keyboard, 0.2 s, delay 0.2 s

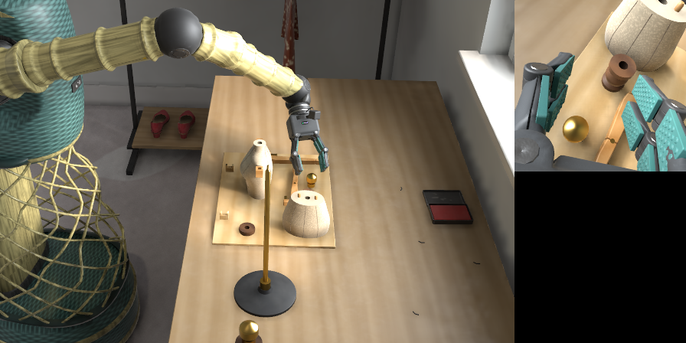R 162 1125 1592, 18 62 -76, -97 0 -23, 61. Base. Camera 1220, 1 58 81, 100 -1 0

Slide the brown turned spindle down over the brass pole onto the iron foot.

> a5 s4 z4
